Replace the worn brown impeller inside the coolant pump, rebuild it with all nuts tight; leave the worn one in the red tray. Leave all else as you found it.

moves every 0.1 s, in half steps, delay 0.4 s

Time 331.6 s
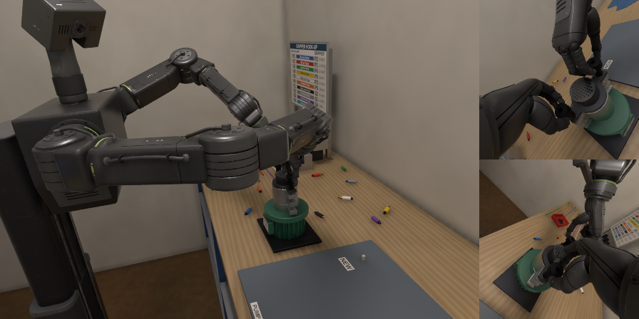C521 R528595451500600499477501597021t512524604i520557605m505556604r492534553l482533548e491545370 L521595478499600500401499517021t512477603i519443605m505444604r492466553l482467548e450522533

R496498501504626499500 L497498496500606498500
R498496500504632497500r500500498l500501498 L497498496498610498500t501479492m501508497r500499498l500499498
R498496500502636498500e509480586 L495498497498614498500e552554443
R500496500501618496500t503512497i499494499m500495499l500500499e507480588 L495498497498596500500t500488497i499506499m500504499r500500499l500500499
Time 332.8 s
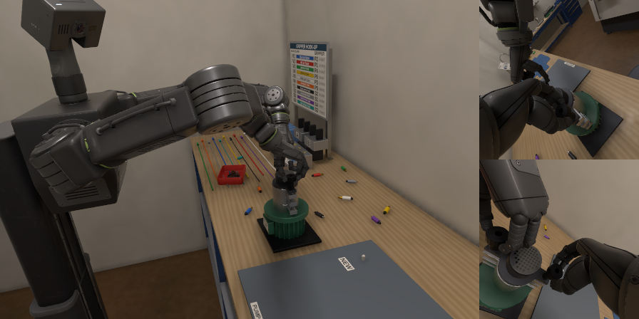C521 R527595451500600500599500515024t507521604i520557605m505557604r492534549l482534545e489524378 L521595478500600500496500600024t514479604i520442605m504444605r492467549l482467545e456545532

R504496497504374499500m501502501r500500502l500500502 L496498499498396498500e493410477
R502498498504370501500t501504501i500497501m501498501r500500504l500500503 L496498499498394500500t499495500i500504500m500503501r499499504l500500503e504432469
R500498498505364503500t501511500i500492501m500491500 L498498498498390498500t499489500i500509500m500509501l500500503
R496498501505372503500t501503499i500498500m500498499 L498496500500396498500t500494500i501507500m500506500
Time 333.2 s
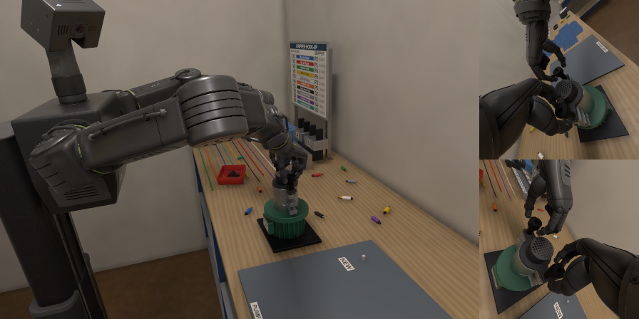C521 R527595451499600498566502575033t511517604i520562605m505562604r492534551l482533547e487527367 L521595478500600501442499581034t513484604i519437605m504438605r492467551l482467546e450536539

R494498503507412503500t501510498i499496499m500495499r499500500l500500499 L500496502499428496500t501492498i500504499r500500499
R492498502504466501500t501515495i499492497m500493497r500500498l500500498 L498496502500472498500t502486496i499506498m500505497r500500497l501499498
R494498499502534500500t502523492i498488497m499489496 L498496498500528500500t503477492i498509497m500508496
R496498499498586498500r500500498l501500498e488464447 L498496498502570500500r500500498e488512521
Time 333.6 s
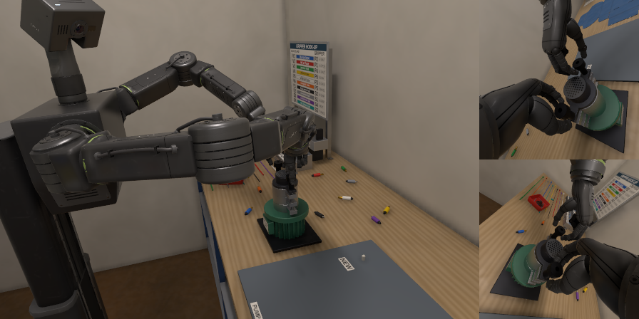C521 R528595451501600498500502600029t513519605i520560606m506560606r492534555l482532550e490542367 L521595478499600500407499535028t512481605i519440605m505440606r492466555l482468549e449524536

R496498501500618500500r500500498l501501498 L498496498500598500500t503477492i499511497m500508497r500500498l500500498
R496496501502630500500m500491497r500500498 L500496498500608498500i499512497r500500498
R494496501504630499500t507518494i499492498m500493498r500500498l500500498e484406491 L499496496498608498500t500483494i499512497m500507498r500500498l500500498
R494496499504628499500t509521493i499490497m500493498r500500498l500500498 L497496496498606498500t499479492i499514496m500508497r500500498l500500498
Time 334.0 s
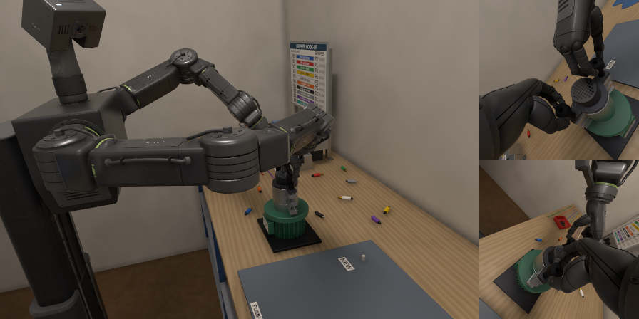C521 R528595451500600500470500595021t512524604i520557605m505556604r492534554l482533549e491547372 L521595478500600500401500511020t512477604i520443605m505445604r491466553l482467548e450522533

R492496502504628499500t511520493r500500498 L495496495498608498500m500506498r500500498
R490496502502632498500t514519493i498490497r500500498l500500498 L495496495498610498500i500512496r500499498l500499498
R493494504501636496500t510516495i498491498r500501498l500501498e508470580 L493496495496612499500t495477491r500499498e547566450
R493494505501632496500e510480594 L493496495496610501500
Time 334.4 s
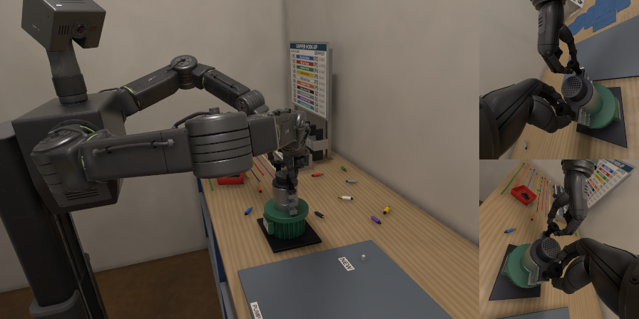C521 R528596451500600498545502589017t506526603i520556605m505553604r492534551l483533546e488531365 L522595479499600501427498568019t516476604i519443605m505446604r492466551l482467546e449533539

R491492508501598496500t511516495i498488497m500493498 L493496495496584501500t492477491i499511497r500499499l500499499
R492492510499558496500
Rt513514496i498488497m500493498r499501499l500501499 L491496498t489477491r500499499
Rt513513496m500495498
